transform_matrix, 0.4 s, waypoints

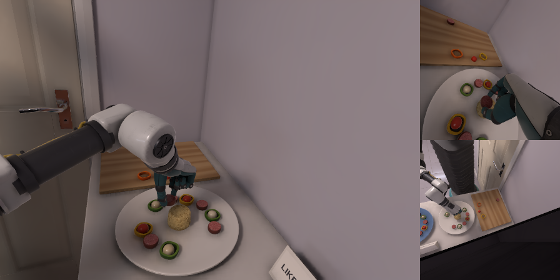R 482 -436 79, 0 0 -100, 96 27 0, 16, tips 15 25 124, 15 67 125, 7 45 67, -10 41 59, -22 40 54. Base. Camera 157 -765 432, 75 53 -39, 61 -79 11
matrix: -0.267 0.964 -0.004 0.482 0.964 0.267 0.003 -0.436 0.004 -0.003 -1.000 0.079; gripper: 0.016; thumb: 0.015 0.025 0.124; index: 0.015 0.067 0.125; middle: 0.007 0.045 0.067; ring: -0.010 0.041 0.059; little: -0.022 0.040 0.054
base: 0.000 0.000 0.000

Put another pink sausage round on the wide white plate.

matrix: -0.153 0.988 -0.004 0.455 0.988 0.153 0.000 -0.527 0.001 -0.003 -1.000 0.064; gripper: 0.001; thumb: 0.015 0.030 0.123; index: 0.015 0.063 0.124; ring: -0.010 0.040 0.059; little: -0.021 0.040 0.055
